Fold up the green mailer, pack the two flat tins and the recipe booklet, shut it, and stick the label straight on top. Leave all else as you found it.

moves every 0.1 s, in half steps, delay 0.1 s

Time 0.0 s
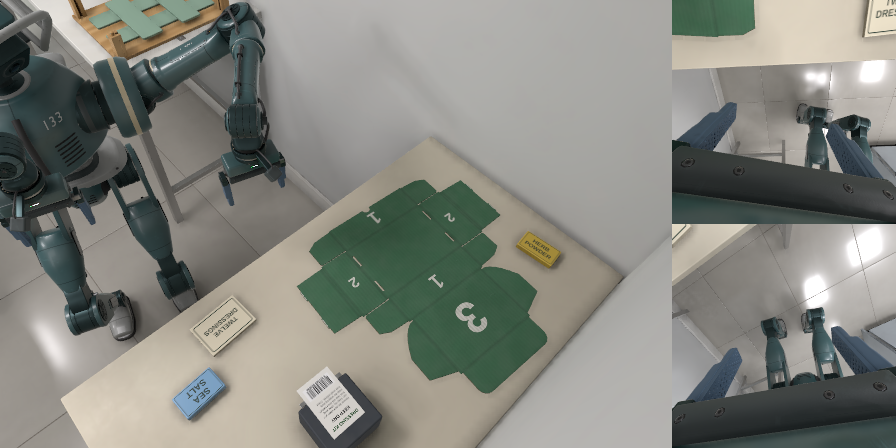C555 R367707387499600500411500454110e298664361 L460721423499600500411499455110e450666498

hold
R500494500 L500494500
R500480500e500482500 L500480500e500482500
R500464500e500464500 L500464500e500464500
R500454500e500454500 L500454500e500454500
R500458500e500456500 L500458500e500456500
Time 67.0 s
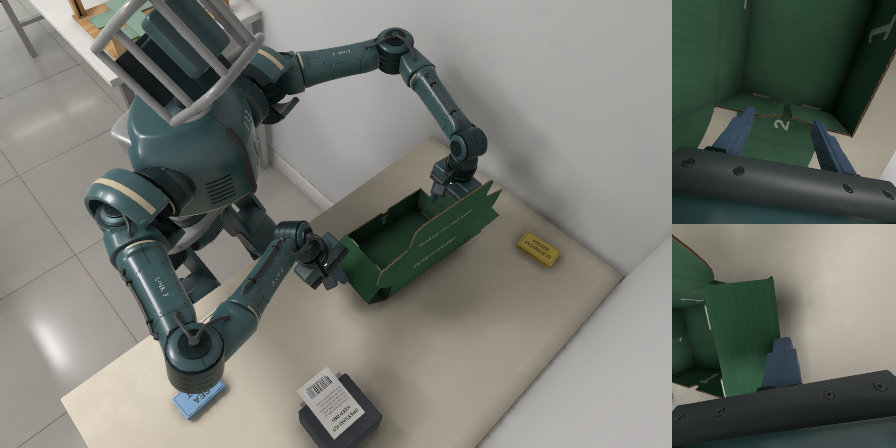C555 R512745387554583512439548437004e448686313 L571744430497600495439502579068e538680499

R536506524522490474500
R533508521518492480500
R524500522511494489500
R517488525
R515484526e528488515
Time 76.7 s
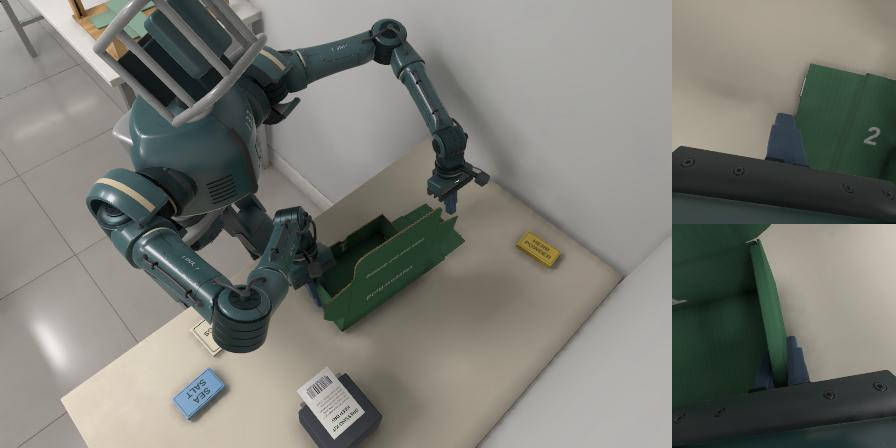C555 R498758377531587462421501439009e467680330 L579754437520596483422505438000e534682512

L502504499
L503518497
L502534495
L500538494
L498528494
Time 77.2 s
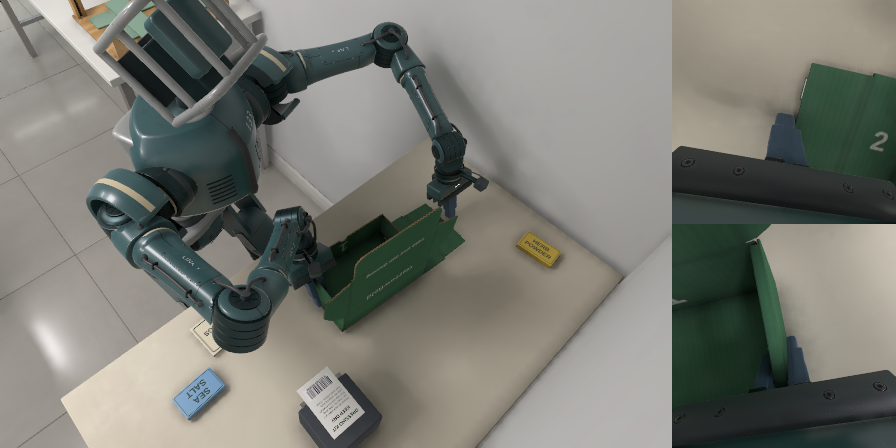C555 R498758377531587462421501439009e467680330 L579760436520596483422505438000e535685510

L495516493
L492506492
L491504493
L493502492
L496500495
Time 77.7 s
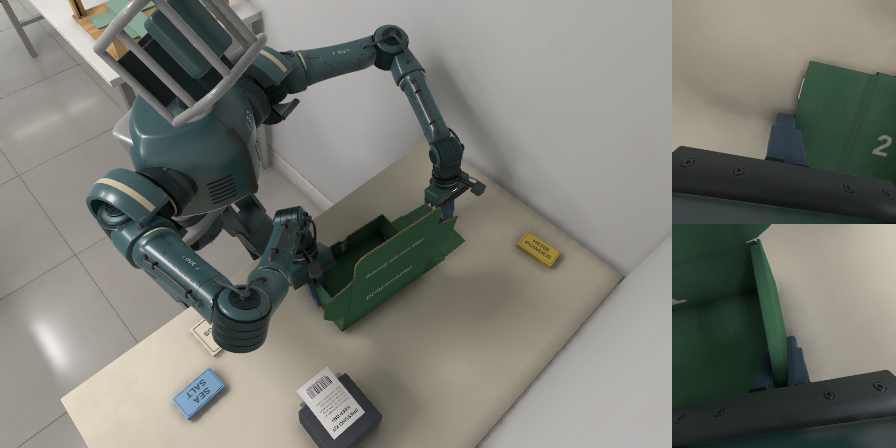C555 R498758377531587462421501439009e467680330 L578761435520596483422506438000e535685510

L497496497499502503500
L497488497494504507500
L496480495490504513500
L493476494486506519500
L492472492482508525500
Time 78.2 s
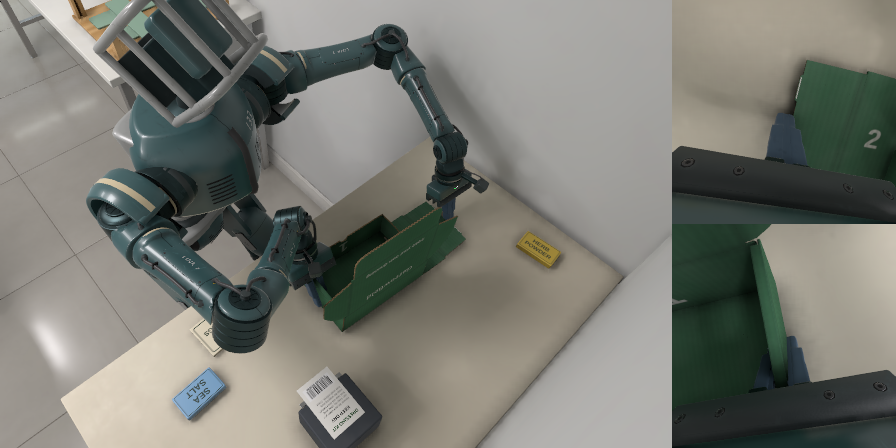C555 R498758377531587462421501439009e467680330 L577757435512597477420495440000e535685511

L488468492481510527500
L484466487478510526500
L475466480480510525500
L468468474481508523500
L456478466487506516500
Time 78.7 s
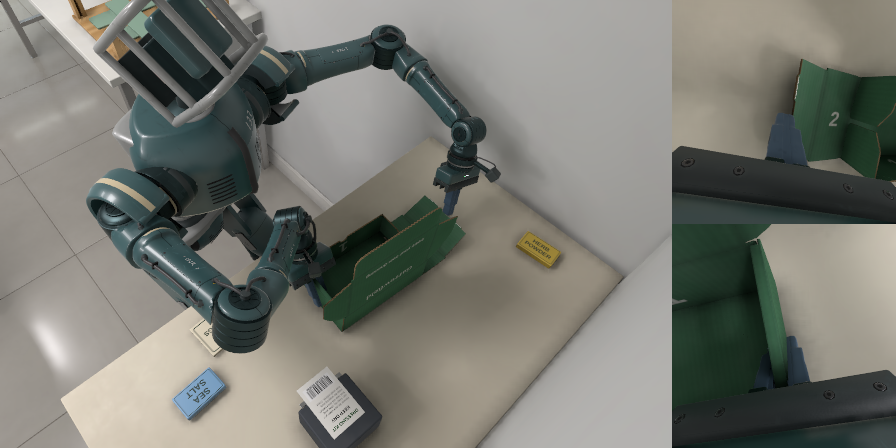C555 R498758377531587462421501439009e467680330 L573748431489591460420468449000e534687513

L450490462e502492495
L443506456
L448510459
L450520462
L454528467
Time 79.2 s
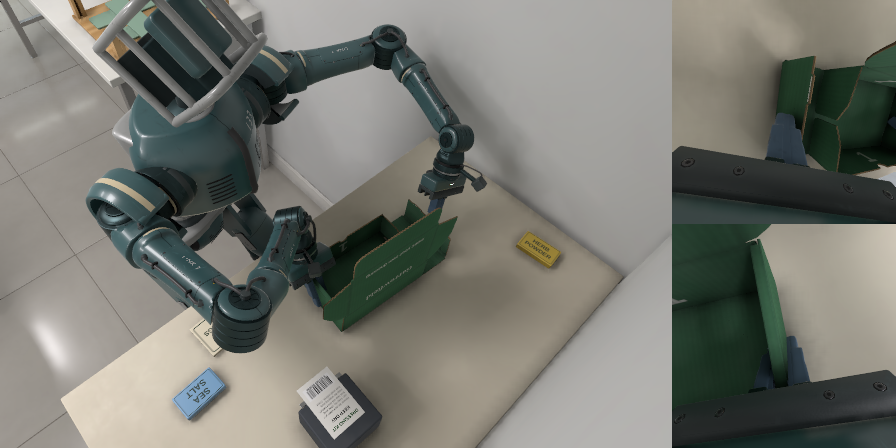C555 R498758377531587462421501439009e467680330 L560749422486590458420465451000e535686511

L465532473
L475534482
L490522491
L497510497
hold
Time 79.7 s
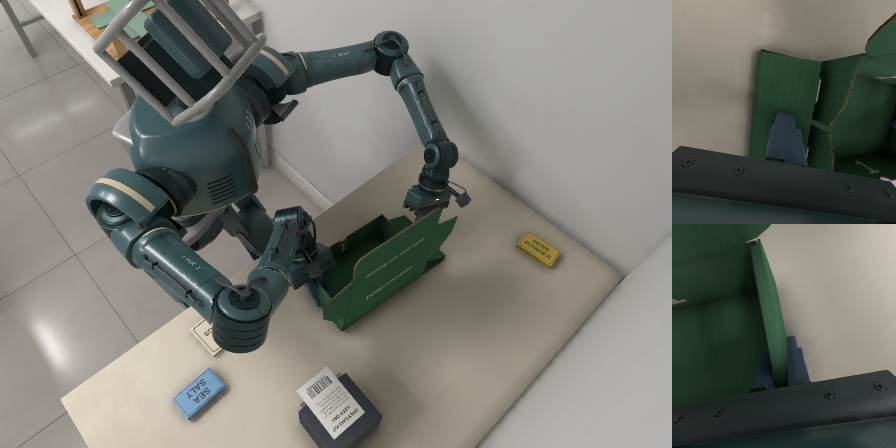C555 R498758377531587462421501439009e467680330 L555755417485590458420464451000e536688509

hold
L513484510
L528468521
L541466531501500497500e495484513
L547480535504498494500e497484508
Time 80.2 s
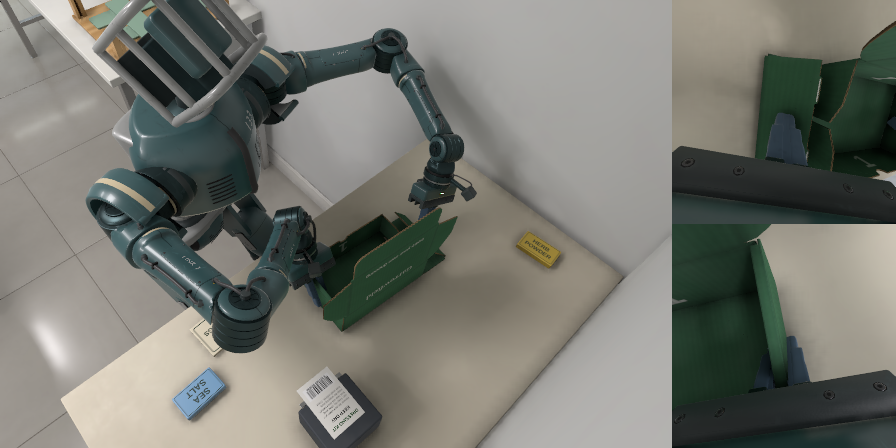C555 R498758377531587462421501439009e467680330 L560750421486590459420465451000e535687511

L541502531510496487500
L528526521516492481500
L514540507517492478500
L502544499514494481500
L497542497511496485500
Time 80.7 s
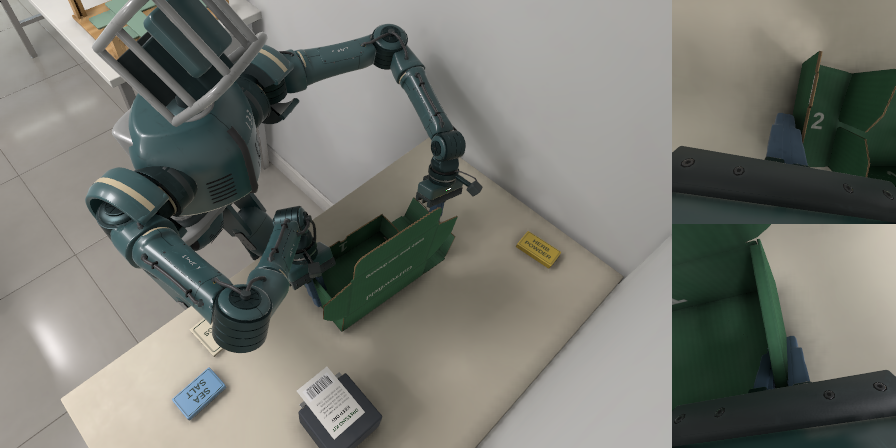C555 R498758377531587462421501439009e467679330 L566756426502595469419484444000e535685510

L494534496508496488500
L491520493506496493500
L490506491
L492492492498502505500
L493482494492506512500
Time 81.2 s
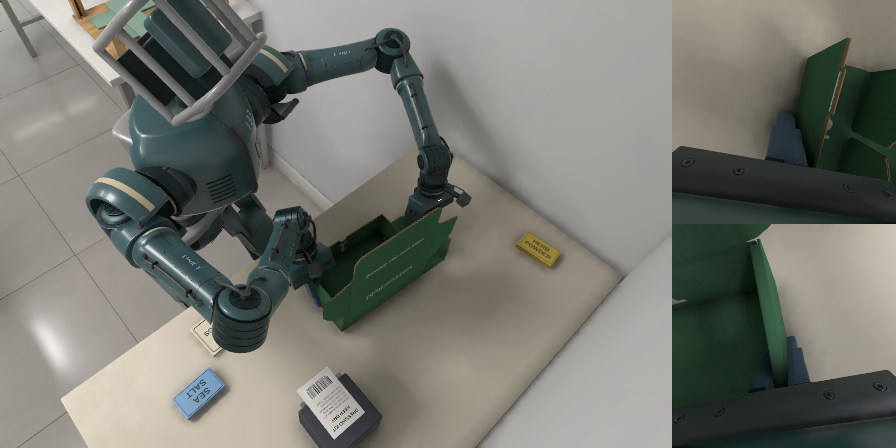C555 R498758377531587462421501439009e467679330 L564760424507596473419489442000e536686508

L493474494485506517500
L490468491482506520500
L484466487482508525500
L480466482481510527500
Re509504511 L475468480479510528500e499506503
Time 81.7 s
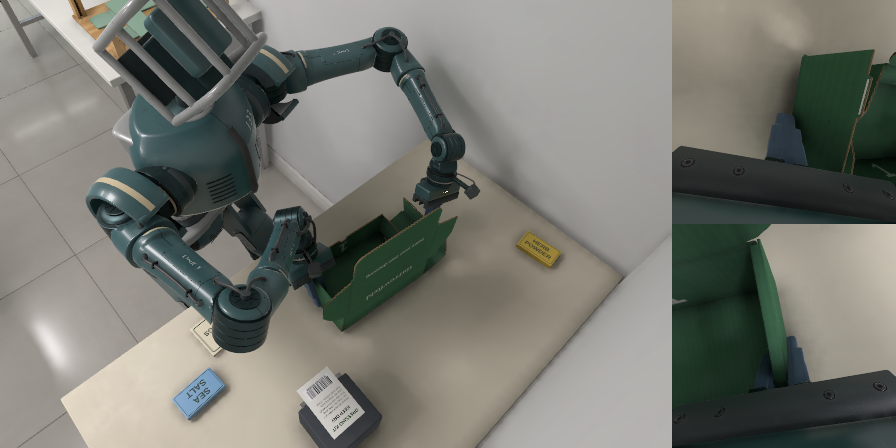C555 R498758377531587462421501439009e467679330 L561751422486590459420466450000e535687511

R502508499 L471474477477510529536
L473484476477510529500
L472492475477512529500
L472500475479510528500
L476496478483508522500
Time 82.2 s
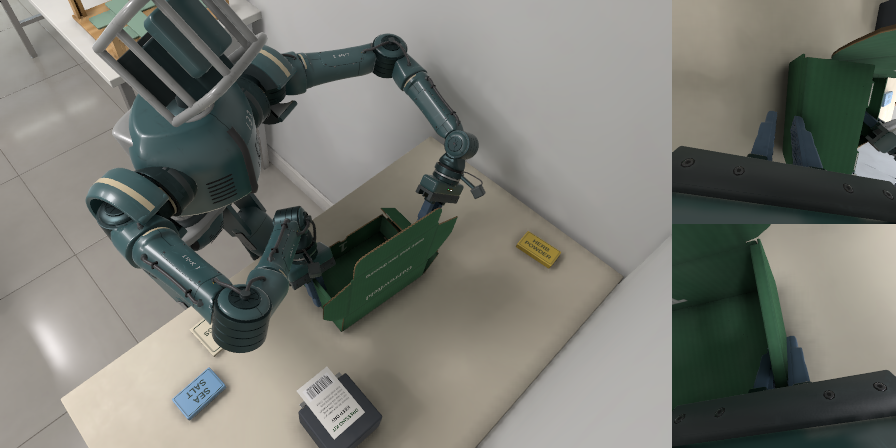C555 R498758377531587462421501439009e467679330 L555746417462574445429438466028e536692509

L475488487489506515500
L476476495
L476478495
L476484488501498497504
L476498484507496491500
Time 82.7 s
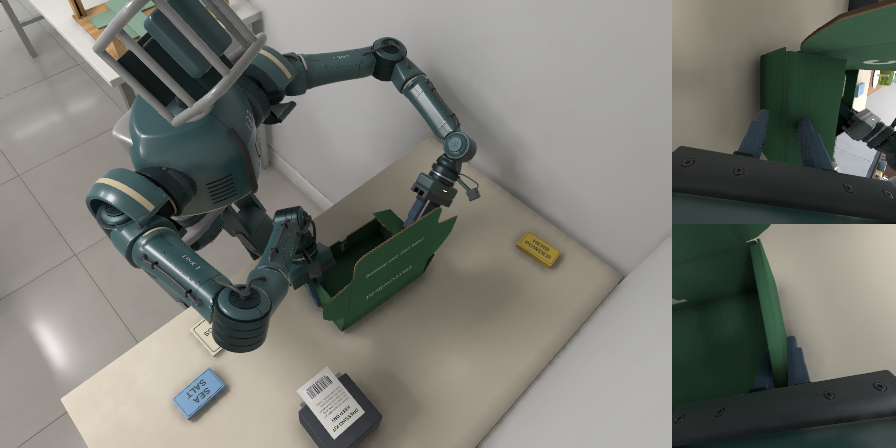C555 R498758377531587463421501438009e467679330 L548742414456569443432433471038e535693510

L475508482510494483507e502474499
L476514479516492476500
L480516482516490472500
L488516487516490470500
L493518494515490468496
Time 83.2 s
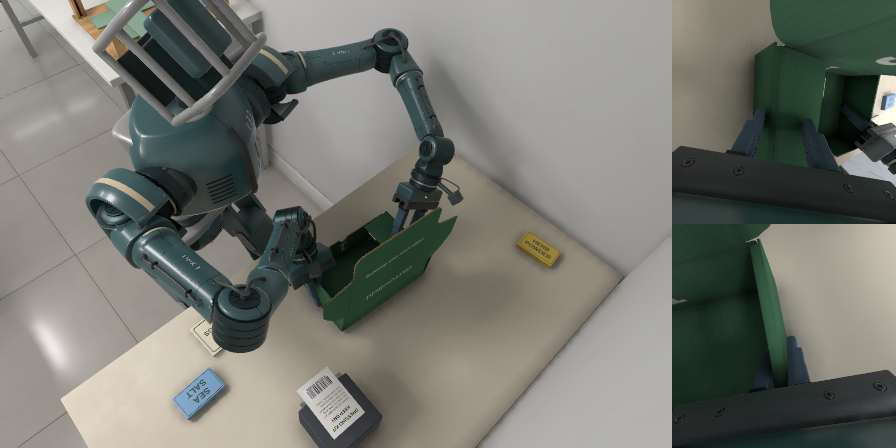C555 R498758377531587463421501438009e467679330 L543744409477584450422454458045e536685509

L498518496514488466500
L498520496514488466500
L501526497512488467500
L502534499508486466492
L504536500502486469495
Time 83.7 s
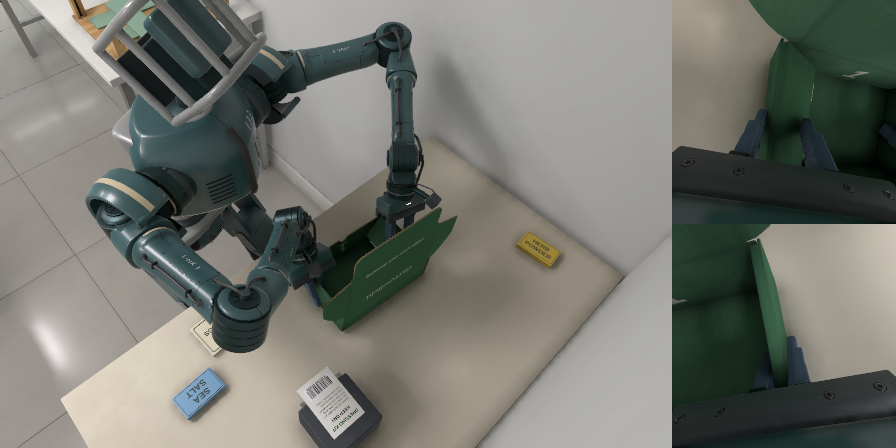C555 R498758377531588463421501438009e467679330 L543750409511591459418485445034e537679504

L503536501501488471475
L506532504502492478500
L508522503500494485500
L503518503500498494500e501506493
L503514501
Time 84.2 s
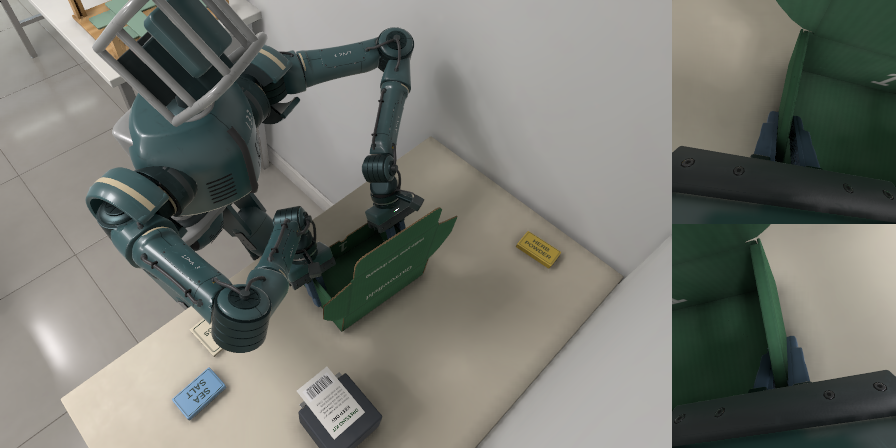C555 R498758377530588463421501439009e467679330 L545755410531587460420501440012e538681502

L503514503
L507514506501498502500
L507514506501498502497
L506516504
L506522504
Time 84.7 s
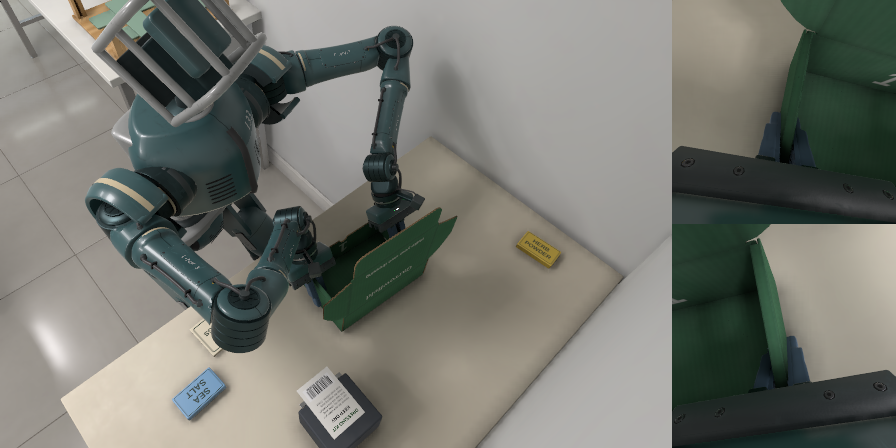C555 R498758377530588463421501439009e467679330 L545755410530586459420500440009e537681503

L506530504
L504538505
L504540505
L504542505
L504546505503498503496
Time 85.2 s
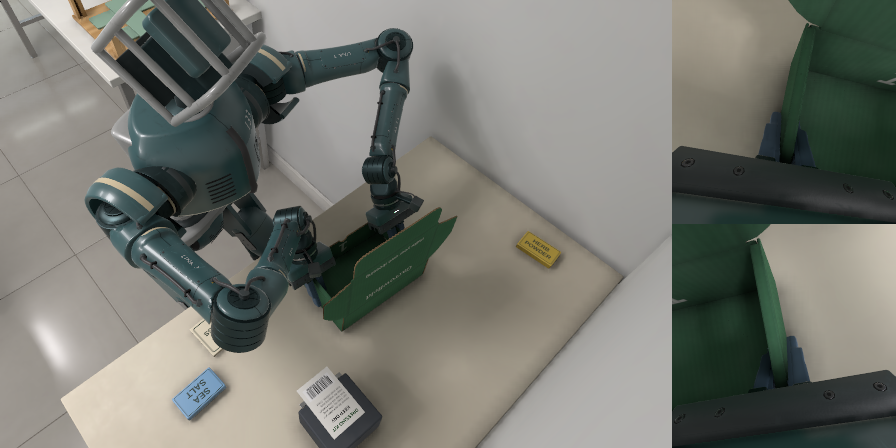C555 R498758377530588463421501439009e467679330 L545758410531586459420500440009e538683502

L504546505
hold
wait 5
R504502498494500500517 L506532504500498500517
R504498498 L506522504
R506492500 L505512502
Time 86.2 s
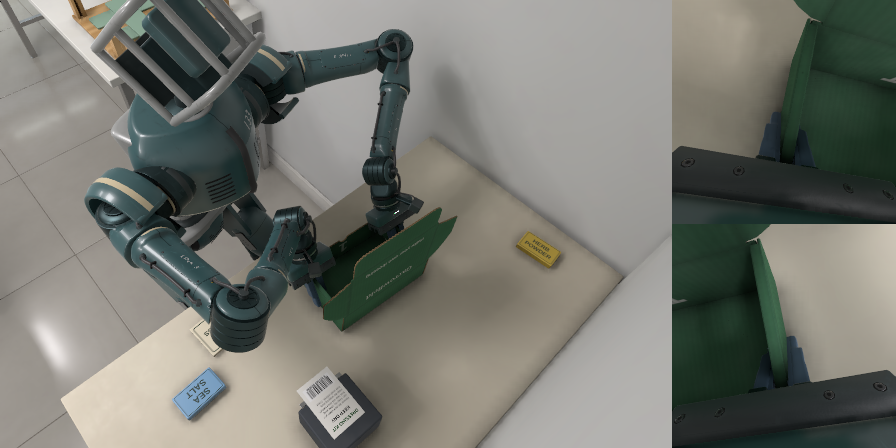C555 R498757377530588462421501439016e467679330 L545758411530587461420501440016e538683501

R506490500495502498500 L505500502
R506488500 L505492502e498492505
R503486501 L504484500497500499500
R500482500500500500500 L504476498
R500476500 L502470499497500499500
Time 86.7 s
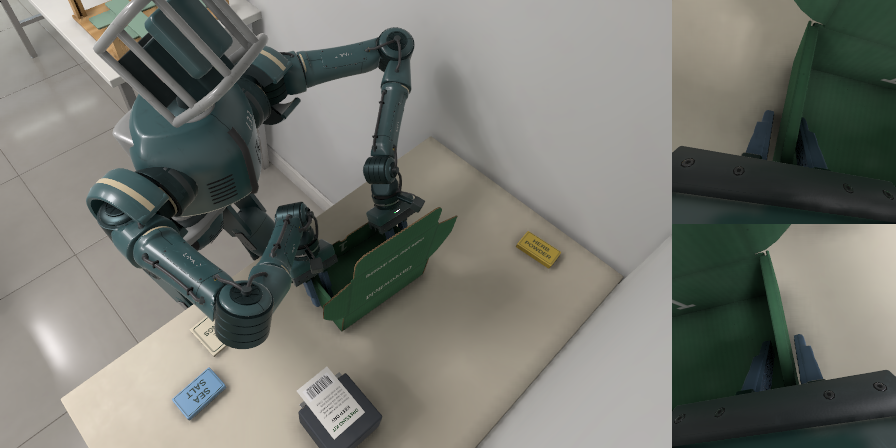C555 R499754377531587460421500439026e467677331 L545756411530587461420500439026e537681502

R500454500 L502448499
R500432500500500500540 L502424504
R497418493500492504540 L499412520501496502500
R489422485499480509540 L496424543504490505500e477464544
R482452473499462513540 L495454571508484508500e470478560
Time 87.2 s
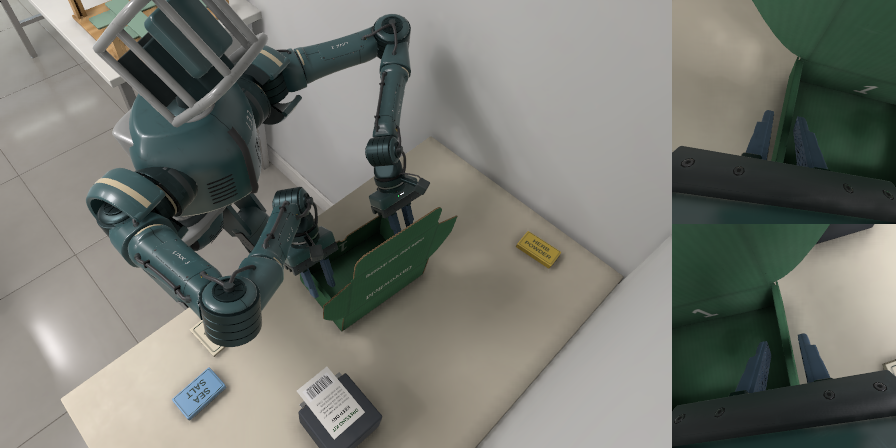C555 R499738376531587462424499435044e460667326 L545739414530587461422500438026e534673510

R476486462499448518534 L494480596508480510500e463500574
R474504457500442522500 L495492608509478511500e456514583
R474506457500440522500 L494494611509476511500e450518583
R474504457498438522500 L493496609512476513500
R472504459498440522500 L494494606512476513500
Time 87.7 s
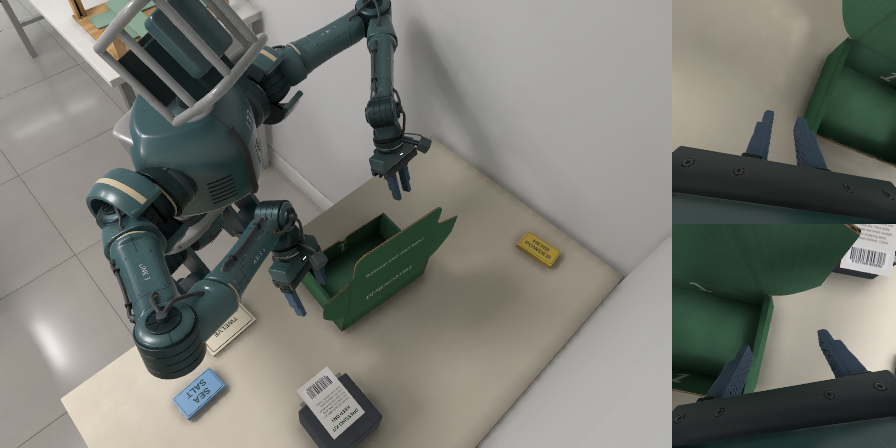C555 R493734365533592477465489407082e438668312 L544733440528592474435498424026e522676531

R474506459500440522500 L494494606511476511500
R474504459500438522500 L494494602508478510500
R472504458499438520500e426514483 L496496586508482510500
R472504458499438520500 L496498564508486508500
R474504457500438522500 L500500537
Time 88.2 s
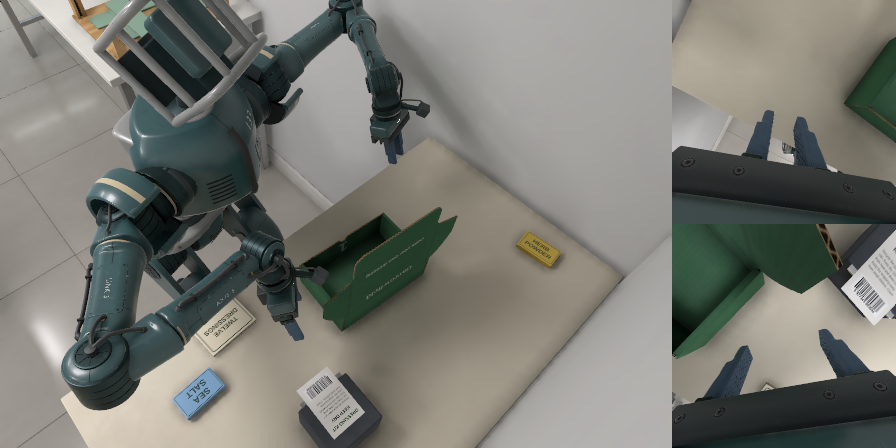C555 R485735354525596492522486403082e417672305 L542731465523596486451499413026e507685545

R474502457499440520500
R476502458499440520500
R474502457498438520500
R474502459499440520500
R475502460499444518500
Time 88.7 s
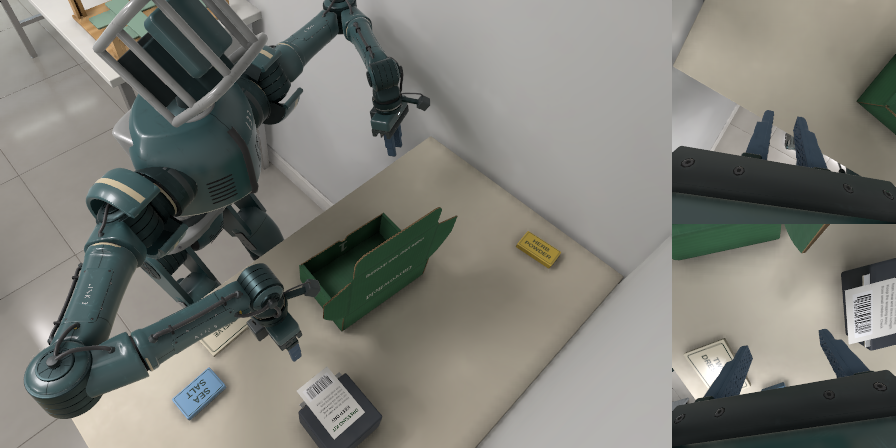C555 R479735342510599500572492431082e407676304 L542731468523597488452500412026e507686546

R480502467500452515500e492498501
R486502476498464512500
R492500486499480507500
hold
hold
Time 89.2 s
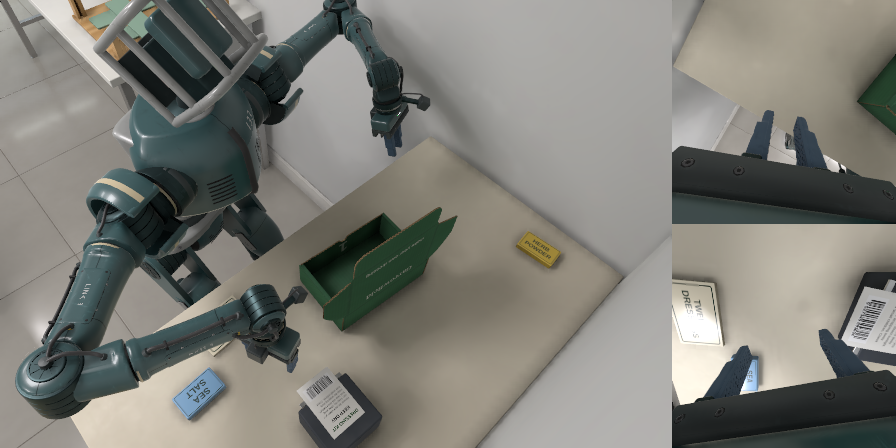C555 R475736335500600500591500458082e406676304 L542731468523597488452500412026e507686546

hold
hold
L498500501
R498500501 L498498501
L498496501
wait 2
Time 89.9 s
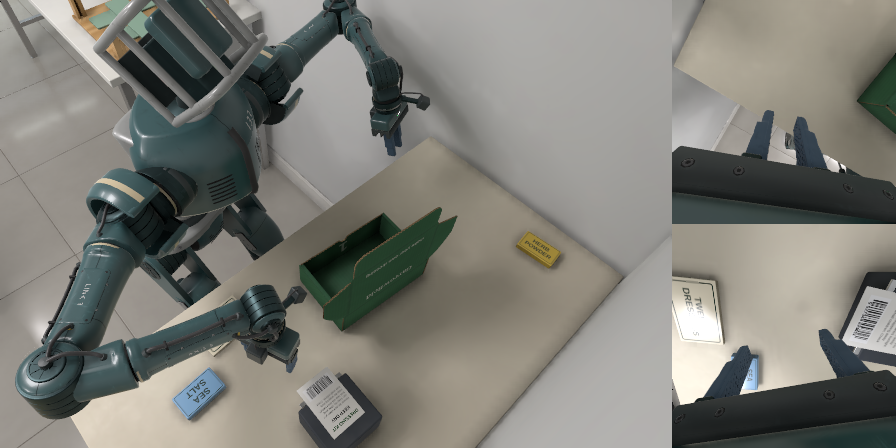C555 R474736335500600500590500457082e406676304 L542730468523597488452500412026e506686546

hold
B500500497
B499500485
B498500468
R497500499 B497500451
B497500440
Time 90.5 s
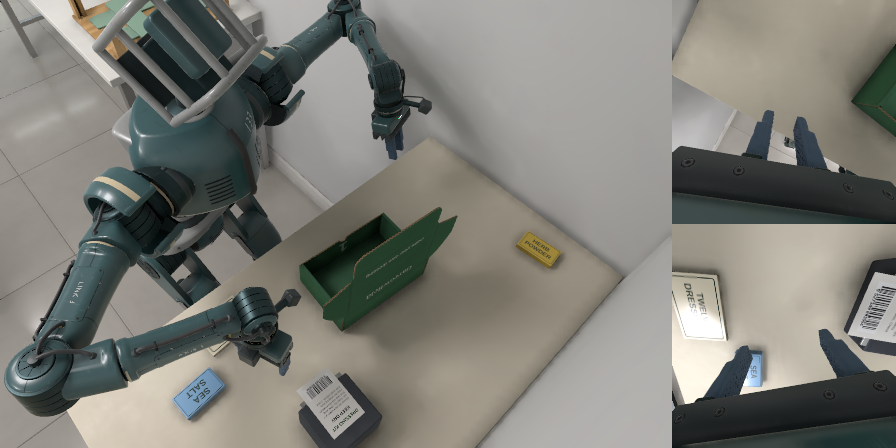C555 R468736332500600500588500452082e394676307 L543730461522597486447500415026e515686539

B496499434
B496499435
B497500441
B498500452
B498500468
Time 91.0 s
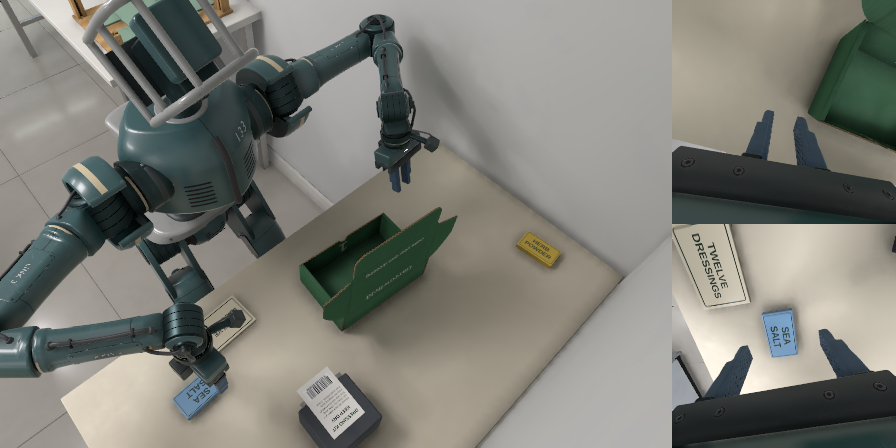C555 R440736326500600500574500433082e364676318 L544730434518597482429500430026e534686517

B499500485
hold
hold
hold
hold
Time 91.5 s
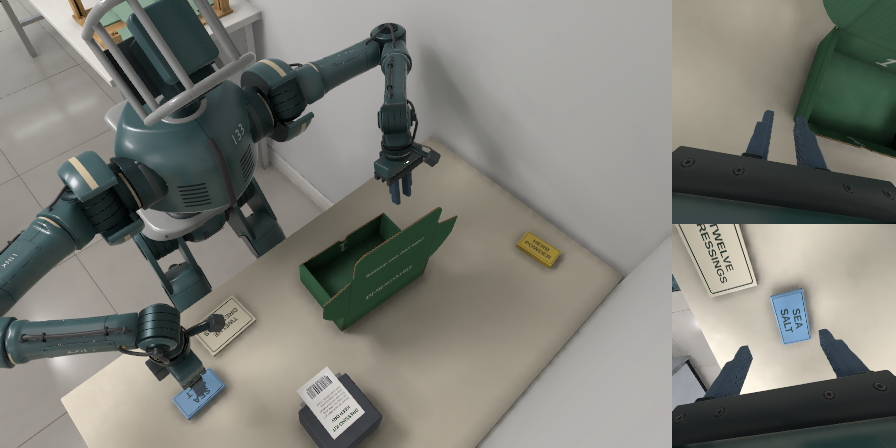C555 R436736326500600500571500430082e361676319 L543730429517597481426500433026e535686515

R501528499
R503556497
R503564497
R501554499
R500532500
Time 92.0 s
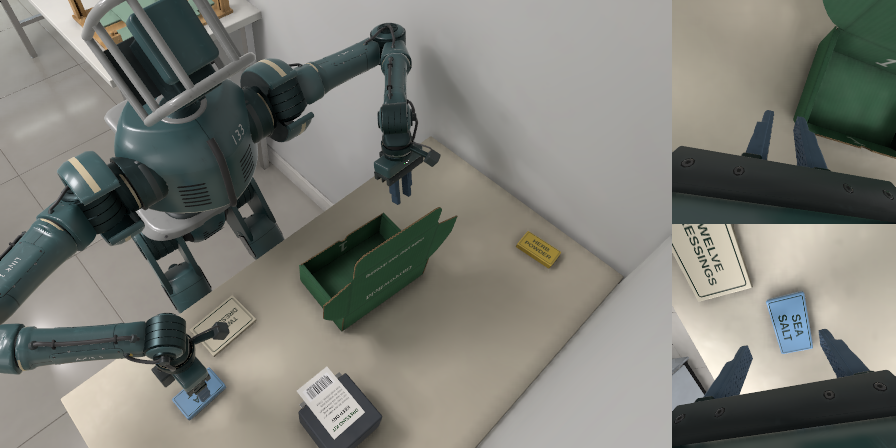C555 R436746325500600500571500430082e362680318 L543730429517597481426500433026e535686515

R500510500
R500500500500498500500
hold
hold
R503514492
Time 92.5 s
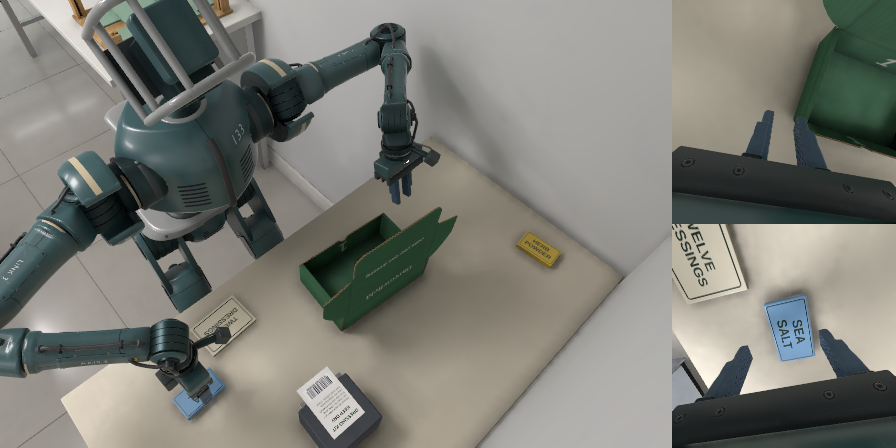C555 R436749325500600500572500431082e362681318 L543730429517597481426500433026e535686515

R507530483500502500500
R505540485
R503538492
R500532497e506504498
R500524500e506502498
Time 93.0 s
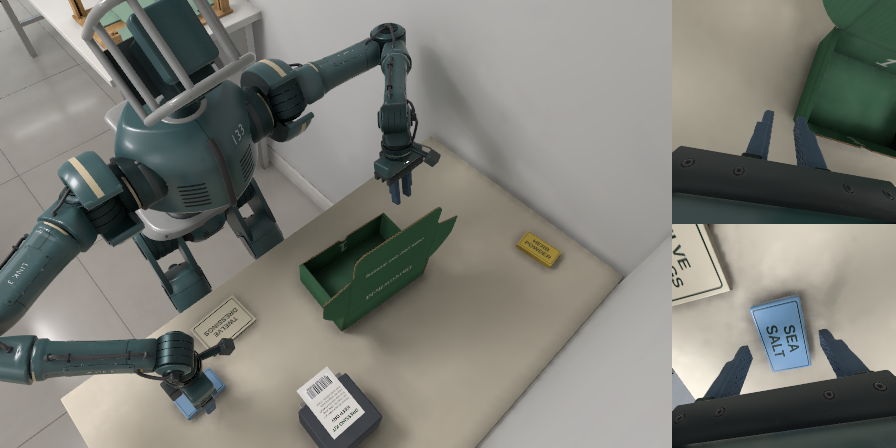C555 R437757322500600500571500430082e365683317 L543730429517597481426500433026e535686515

R500514500e501500499
hold
hold
R500498500500500500470
hold
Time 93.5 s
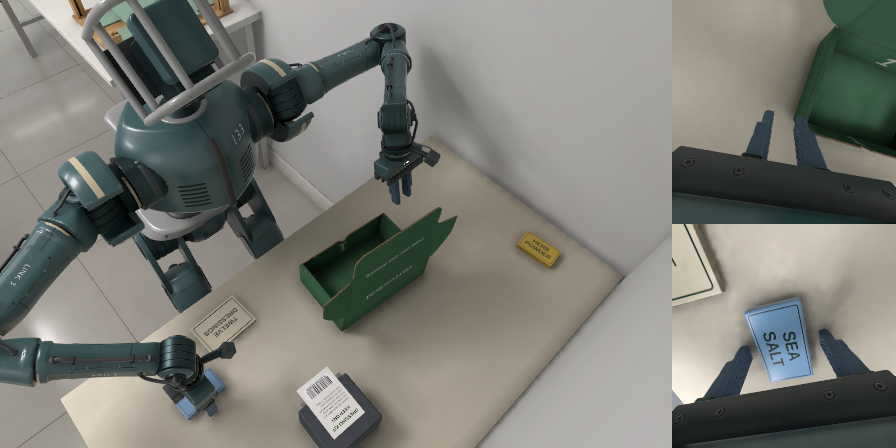C555 R437760323500600500571500430082e365683317 L543730429517597481426500433026e535686515

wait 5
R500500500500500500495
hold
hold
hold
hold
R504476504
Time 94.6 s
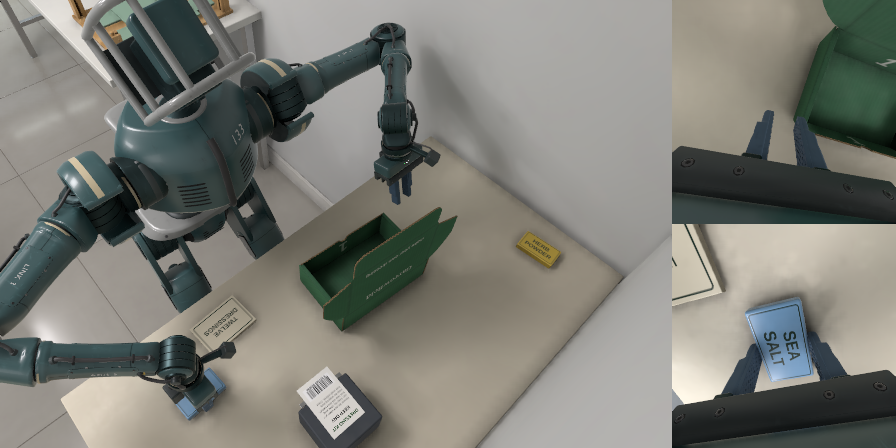C555 R437759323500600500571500430055e365683317 L543730429517597481426500433026e535686515

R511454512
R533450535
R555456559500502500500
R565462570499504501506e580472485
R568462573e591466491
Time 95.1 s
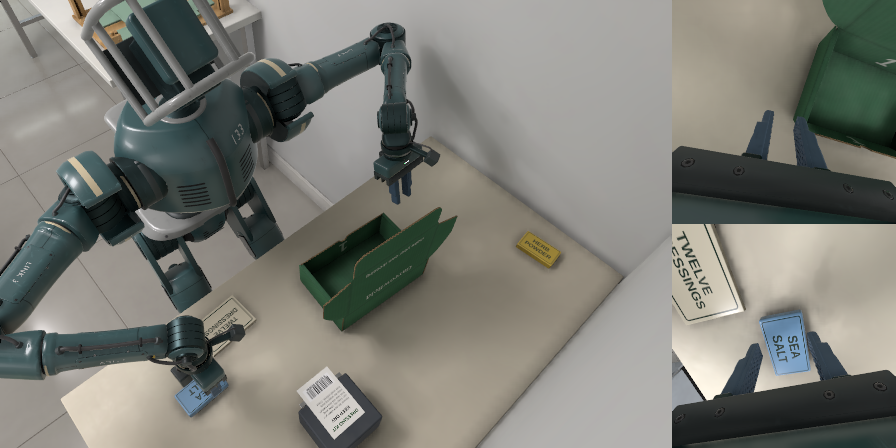C555 R446749332500600500571500429054e376678315 L543730429517597481426500433026e535686515

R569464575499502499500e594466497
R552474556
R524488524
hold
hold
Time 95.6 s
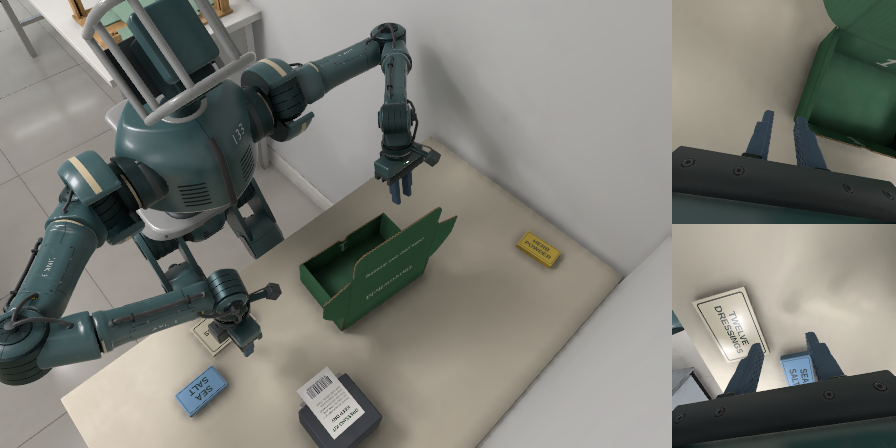C555 R458742346500600500570500428052e391673315 L543730429517597481426500433026e535686515

R484506485500500500530
R465512470
R449516454
R442520447
R441520448501500501500
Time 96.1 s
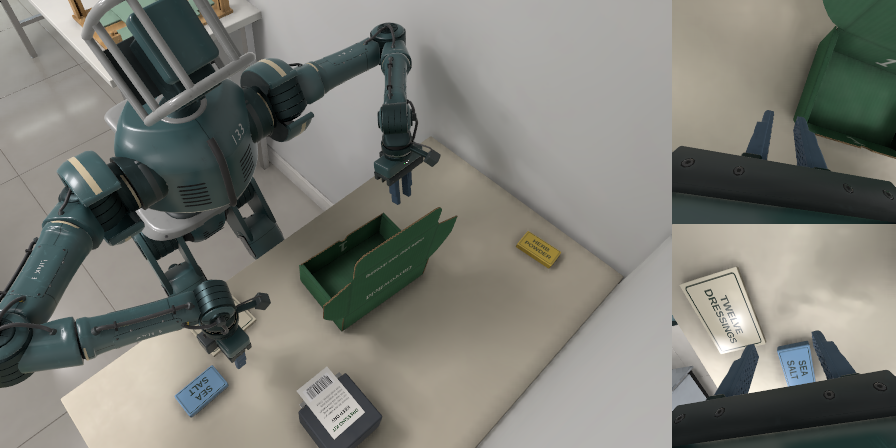C555 R450745338500600500570500428075e377676315 L543730429517597481426500433026e535686515

R443518451
R454516458500500500500
R466512468
R483506483500500500500e481502506
Re494492502
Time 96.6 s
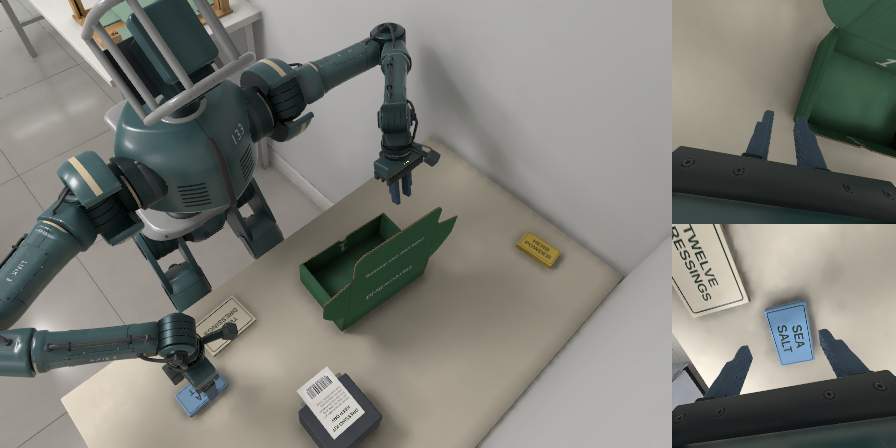C555 R438749327500600500570500428082e364680317 L543730429517597481426500433026e535686515

R500500500
hold
R500502500
R503516492
R505530485
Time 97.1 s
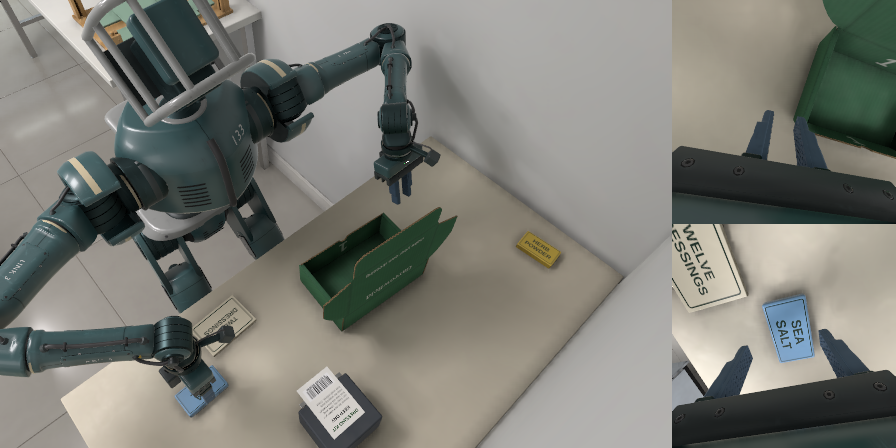C555 R438750326500600500570500428082e364680317 L543730429517597481426500433026e535686515

R504536486
R502538493
R502532496
R500524500
R500514500
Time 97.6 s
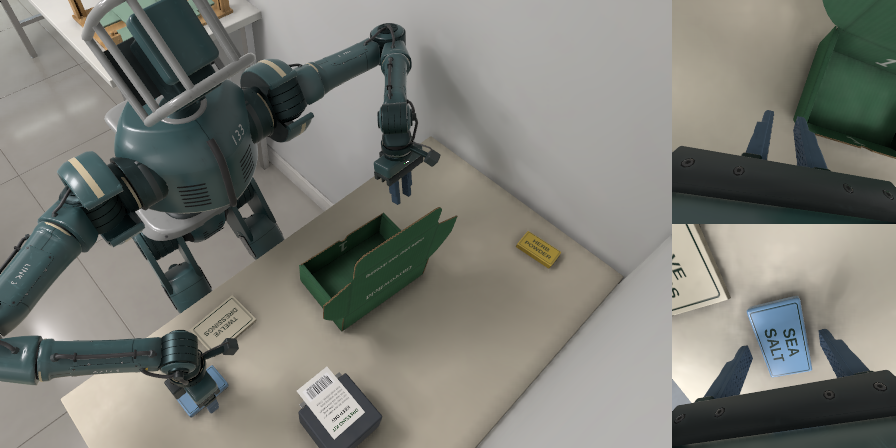C555 R438759324500600500570500428082e366683316 L543730429517597481426500433026e535686515

hold
R500500500
R500500500500500500469
hold
hold
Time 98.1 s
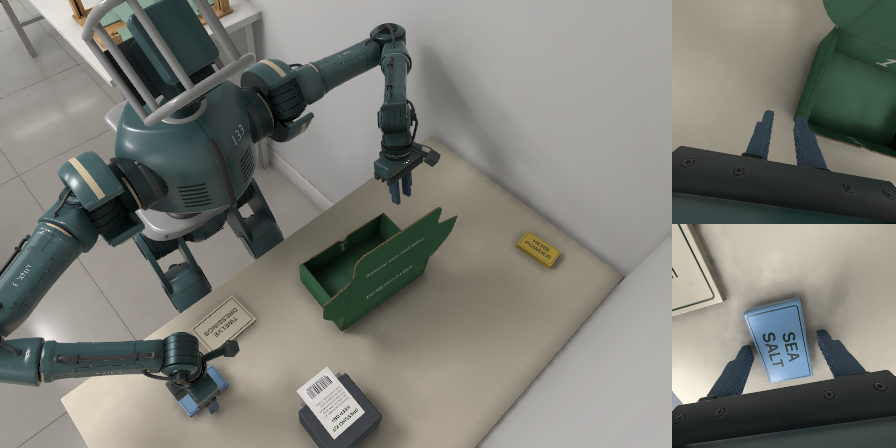C555 R438760324500600500570500428069e367683316 L543730429517597481426500433026e535686515

hold
hold
hold
hold
R500500500500500500494
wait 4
R504476504
R511454512
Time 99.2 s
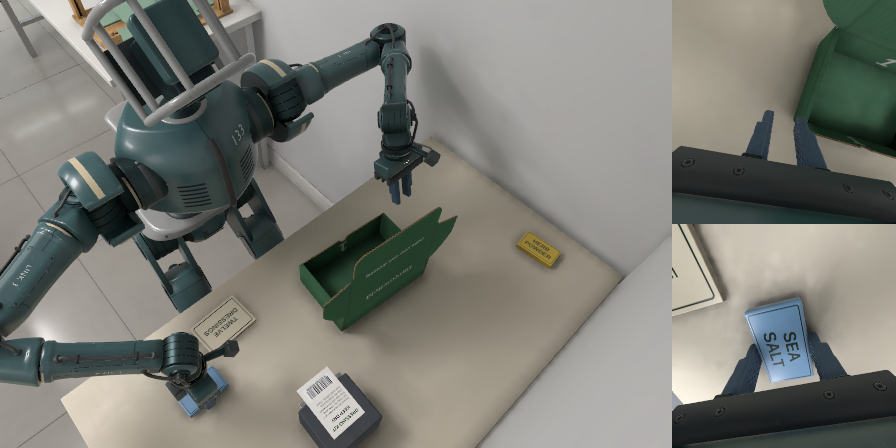C555 R438760324500600500570500428055e366683316 L543730429517597481426500433026e535686515

R532450533500502500500
R552456556e562472488
R565460570500502500500e583466488
R568462573499502499500
R568462573499502499500
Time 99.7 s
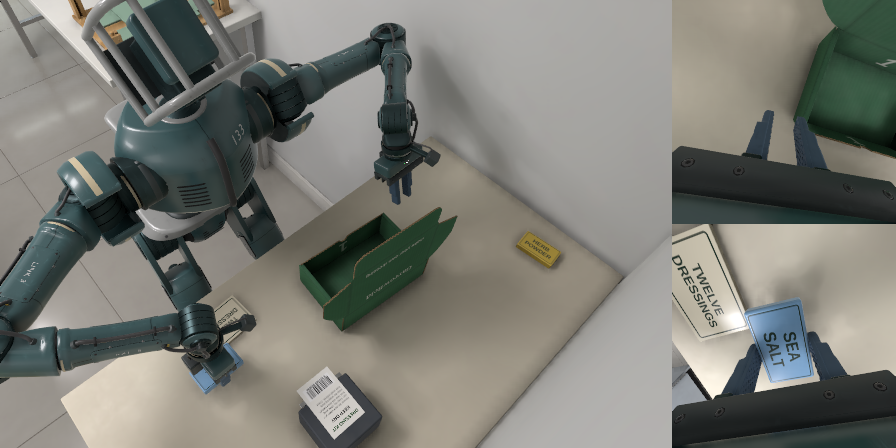C555 R450747337500600500569500427055e383675314 L543730429517597481426500433026e535686515

R567464572500502500500
R571466574500502500500e598470512
R572470575499502499500e601470520
R573474577499502499500e602476527
R569480575500502500500e597482534
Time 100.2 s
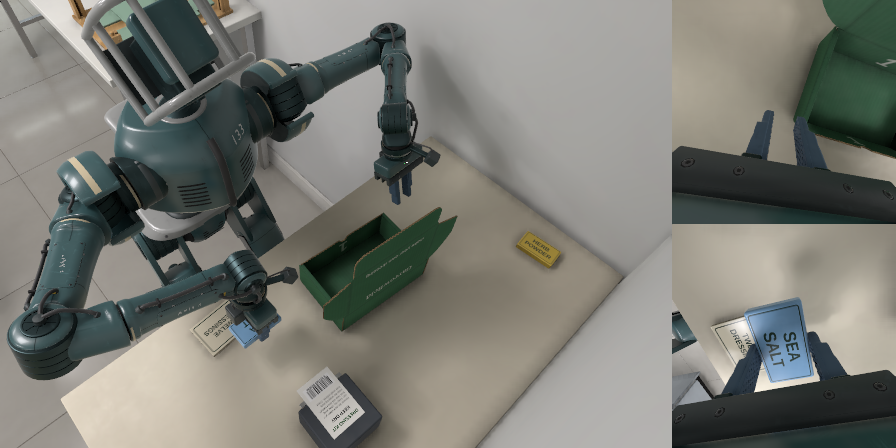C555 R469738358500600499567500426055e410668318 L543730429518597481426500433026e535686515

R567488572500502500500
R563494568500502497500
R567498569500502497500
R570498567499504499500
R570500558e573500553
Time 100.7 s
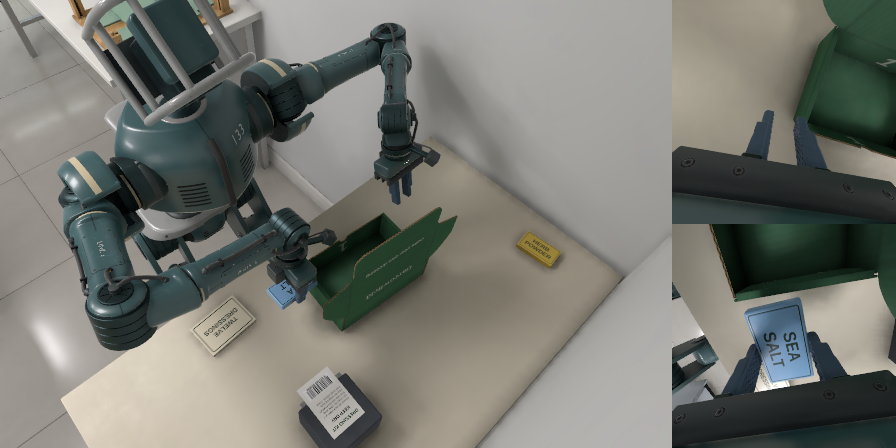C555 R486736378500600500566500425055e433668330 L543730429518597481426500433026e535686514

R568500541500504500500e559502549
R574504526501504499500e554512546
R581508516500506497500e548514545
R572508511500506497500
R556506509499504499500
